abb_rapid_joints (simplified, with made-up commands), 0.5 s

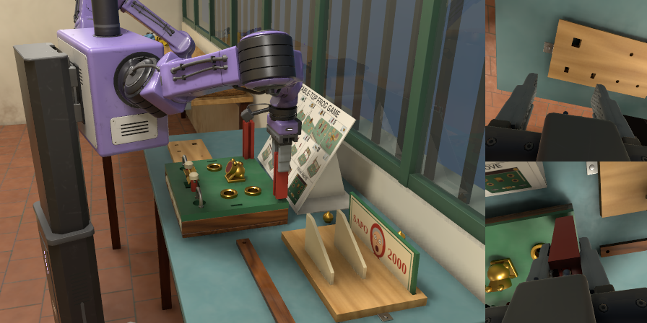R joints 139 64 33 131 -58 -83 93, 387 -260 171, 0 0 -100, -25 -97 0, 33. L joints 165 49 -6 123 -47 -61 31, 402 369 171, 0 0 -100, -20 -98 0, 69. Torso joints 787. Base. Camera -274 -1202 653, 47 80 -38, 86 -50 0
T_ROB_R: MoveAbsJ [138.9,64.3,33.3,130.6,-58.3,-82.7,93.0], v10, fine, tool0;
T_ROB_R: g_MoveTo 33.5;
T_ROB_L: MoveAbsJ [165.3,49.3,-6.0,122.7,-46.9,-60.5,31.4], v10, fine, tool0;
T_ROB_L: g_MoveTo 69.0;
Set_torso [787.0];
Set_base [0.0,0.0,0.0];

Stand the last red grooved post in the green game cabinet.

T_ROB_R: MoveAbsJ [137.5,63.8,32.8,130.3,-59.9,-81.0,92.7], v30, fine, tool0;
T_ROB_R: g_MoveTo 0.0;
T_ROB_L: MoveAbsJ [165.5,49.3,-6.1,122.7,-46.9,-60.5,31.3], v10, fine, tool0;
Set_base [-0.1,0.0,0.0];
